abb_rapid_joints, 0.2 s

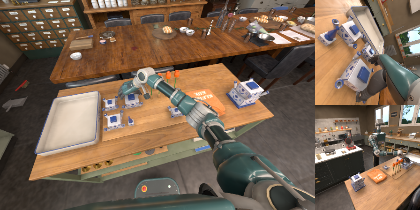R joints 54 9 -56 68 69 -63 -66, 614 128 85, 34 6 -94, -18 98 0, 96, tips 15 -16 121, 21 109 122, 4 109 124, -13 110 120, -28 107 100. Torso joints 770. Base. Camera 128 -7 641, 59 -4 -81, -7 -100 0
MoveAbsJ [54.4,8.5,-55.8,68.0,68.7,-62.7,-66.2], vmax, fine, tool0;
g_MoveTo 96.0;
Set_thumb [14.8,-15.6,121.5];
Set_index [20.8,108.5,122.2];
Set_middle [3.9,109.3,123.7];
Set_ring [-12.7,110.1,119.6];
Set_little [-27.9,107.4,100.0];
Set_torso [769.7];
Set_base [0.0,0.0,0.0];

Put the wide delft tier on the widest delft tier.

MoveAbsJ [52.7,8.0,-56.0,65.6,68.6,-60.5,-68.8], vmax, fine, tool0;
Set_thumb [14.8,-9.6,123.5];
Set_index [20.8,105.5,124.2];
Set_middle [3.9,104.3,124.7];
Set_ring [-12.7,106.1,121.6];
Set_little [-27.9,103.4,103.0];
Set_base [0.1,-0.2,0.0];
